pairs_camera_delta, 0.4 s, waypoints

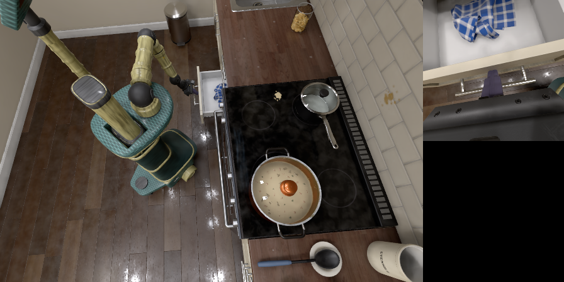R -112 -366 1559, 61 25 75, 8 93 -37, 0. Camera 1864, -3 -36 -93

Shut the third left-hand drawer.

position x=+95 y=-8 z=+3 rotation rx=+1.2 ry=+12.6 rz=-4.8
